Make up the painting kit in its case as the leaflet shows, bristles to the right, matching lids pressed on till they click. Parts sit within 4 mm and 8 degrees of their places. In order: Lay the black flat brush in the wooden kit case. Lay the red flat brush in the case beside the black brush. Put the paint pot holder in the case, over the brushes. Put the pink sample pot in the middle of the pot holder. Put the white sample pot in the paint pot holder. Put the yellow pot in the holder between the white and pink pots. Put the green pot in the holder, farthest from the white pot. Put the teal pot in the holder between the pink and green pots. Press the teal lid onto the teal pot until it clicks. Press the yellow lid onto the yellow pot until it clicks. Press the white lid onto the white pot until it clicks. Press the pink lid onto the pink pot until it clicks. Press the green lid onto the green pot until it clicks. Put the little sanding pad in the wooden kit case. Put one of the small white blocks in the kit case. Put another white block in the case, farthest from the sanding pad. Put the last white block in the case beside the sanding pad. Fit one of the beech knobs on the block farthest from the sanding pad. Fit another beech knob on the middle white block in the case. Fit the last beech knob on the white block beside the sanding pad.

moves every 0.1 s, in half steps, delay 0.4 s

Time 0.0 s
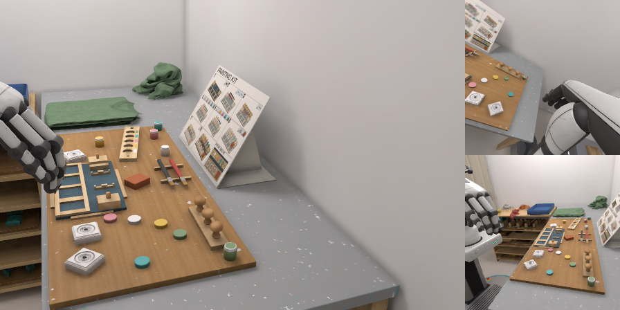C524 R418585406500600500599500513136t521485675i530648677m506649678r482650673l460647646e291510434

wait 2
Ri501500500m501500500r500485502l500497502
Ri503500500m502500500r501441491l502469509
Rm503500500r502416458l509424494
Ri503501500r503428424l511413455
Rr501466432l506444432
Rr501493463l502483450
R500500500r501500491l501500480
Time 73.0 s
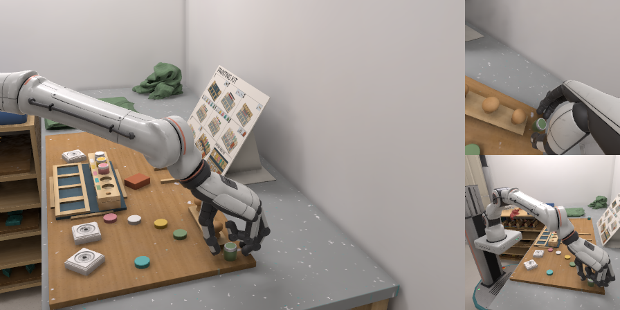C524 R509648455501600501598499518042t521535676i534599678m509598678r486557594l470556584e377570466

Ri500496500m500495500
Rt500504500i500495500m500495500
Rt500504500i500495500m500495500
Rt500499500i500495500m499500500
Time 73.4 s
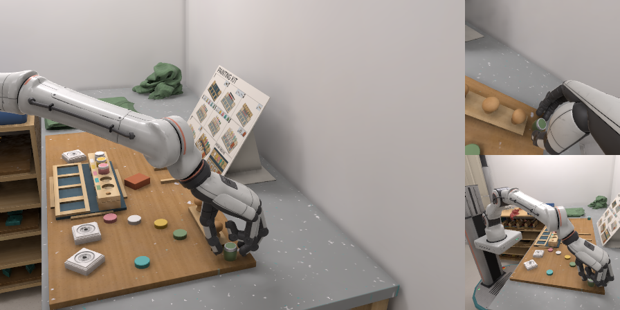C524 R509648455501600501598499518031t521540676i534593678m509592678r486557594l470556584e377570466

Ri500495500
Ri500495500m500501499
Ri500495500
Rt500502500i500499500m500499500
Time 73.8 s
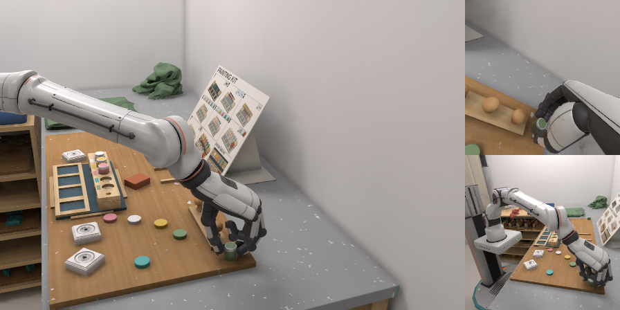C524 R509648455501600501598499518024t521542677i534587678m509588679r486557594l470556584e377570466

Rt501507499i499499499m500497499r500501498l500500498
Rr500500496l500500496
Ri499498499r500500496
Rt500506499i500496499m500497499r500500496l501501496
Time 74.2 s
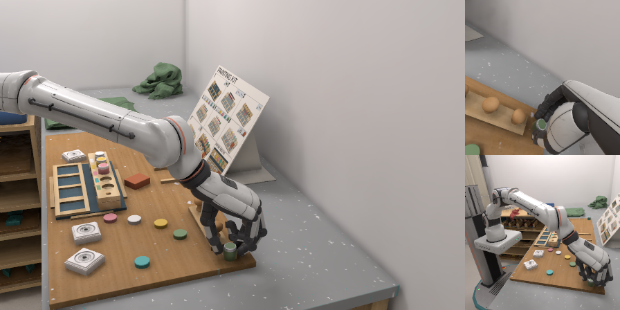C524 R509648455501600501598499518025t521540677i534583678m509589678r486557594l470556584e377570466

Rt500507498r500500496l501501497
Rr500501496l501501497
R499494501i499496499r500501496l500501497
R497476503m500496499r500501496l500501497
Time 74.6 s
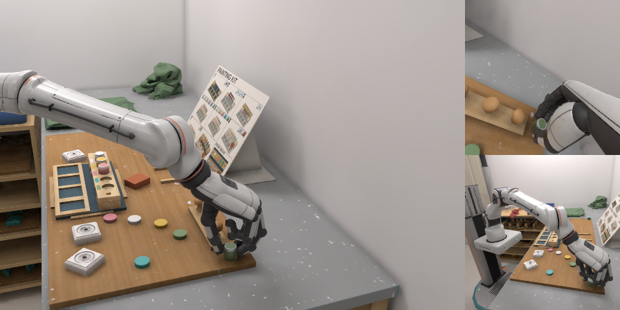C524 R509648455501600501598499518022t521542677i534585678m509588677r486557589l469556580e377570466

R493452504
R477430514t501507499r499501497l500501497
R460422528499498501500
R440434544499494501500r499502498
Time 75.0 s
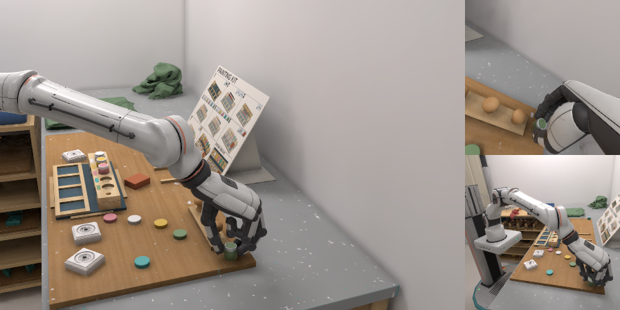C524 R509646455501600501598499518022t521543676i534584678m509588678r486558584l469558576e377570466

R424454554500494500500t501509498r500502498
R417474558500494500500t501510497i499495498m499496498l500500499
R416486560500494503500r500502498
R413494562500494503500m500495498
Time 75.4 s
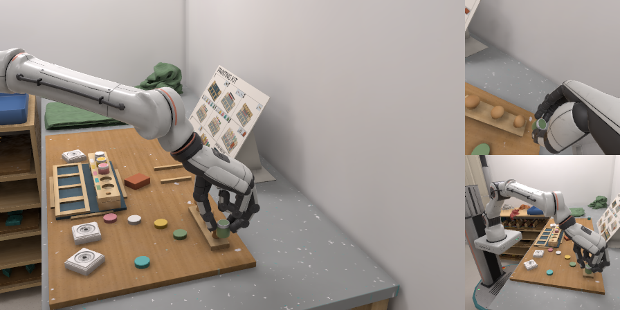C524 R502632461501600500598499520022t521542677i534584678m509588678r486559581l469559573e369557469

R411498561500494503500
R411500561500494503500
R416500560501494504500
R413498562501492504500
